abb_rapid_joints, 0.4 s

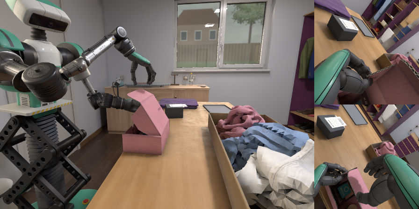R joints 73 15 -51 97 49 -91 26, 521 49 1067, 1 0 -100, 81 58 0, 50, tips 15 14 125, 21 79 125, 4 80 125, -12 80 121, -28 82 109. L joints 19 21 -47 112 -47 -79 157, 544 105 928, 93 -28 -25, -26 -96 9, 0, tips 15 -38 124, 21 -51 125, 4 -53 126, -12 -46 121, -28 -50 110. Torso joints 265. Base. Camera 750 -716 1131, -20 96 -21, 98 20 -1
T_ROB_R: MoveAbsJ [73.2,14.6,-50.8,96.9,49.1,-90.8,26.5], vmax, fine, tool0;
T_ROB_R: g_MoveTo 50.2;
T_ROB_R: Set_thumb [14.6,14.5,124.5];
T_ROB_R: Set_index [21.1,79.3,125.4];
T_ROB_R: Set_middle [3.8,80.0,125.1];
T_ROB_R: Set_ring [-12.3,79.5,121.2];
T_ROB_R: Set_little [-27.5,82.0,108.8];
T_ROB_L: MoveAbsJ [19.1,21.3,-46.8,112.1,-46.5,-78.7,156.8], vmax, fine, tool0;
T_ROB_L: g_MoveTo 0.0;
T_ROB_L: Set_thumb [14.8,-38.5,124.0];
T_ROB_L: Set_index [20.7,-51.1,124.6];
T_ROB_L: Set_middle [3.8,-53.4,125.6];
T_ROB_L: Set_ring [-11.8,-45.7,120.7];
T_ROB_L: Set_little [-27.5,-50.3,109.5];
Set_torso [264.8];
Set_base [0.0,0.0,0.0];

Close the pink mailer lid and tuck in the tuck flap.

T_ROB_R: MoveAbsJ [76.9,11.3,-58.1,94.4,35.1,-93.9,55.3], vmax, fine, tool0;
T_ROB_R: g_MoveTo 50.0;
T_ROB_R: Set_thumb [14.6,14.6,124.5];
T_ROB_R: Set_index [20.8,80.2,125.2];
T_ROB_R: Set_middle [3.8,80.6,125.5];
T_ROB_R: Set_ring [-12.3,80.0,121.7];
T_ROB_L: MoveAbsJ [19.2,21.3,-46.8,112.3,-46.4,-78.7,156.6], vmax, fine, tool0;
T_ROB_L: Set_thumb [15.4,-57.0,116.7];
T_ROB_L: Set_index [19.6,-38.1,118.6];
T_ROB_L: Set_middle [4.2,-48.8,123.5];
T_ROB_L: Set_ring [-11.9,-45.9,120.8];
Set_torso [263.7];
